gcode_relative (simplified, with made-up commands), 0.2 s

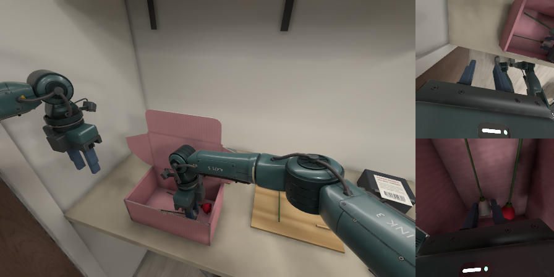R 470 56 33, -13 -9 -99, 95 -28 -10, 28. L 474 326 228, -1 0 -100, -28 -96 0, 40. Base. Camera 119 2 548, 84 2 -54, 2 -100 0

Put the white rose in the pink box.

T1 G91 G1 X-0.7 Y0.0 Z-7.7 A-0.1 B0.1 C0.2 S41.8
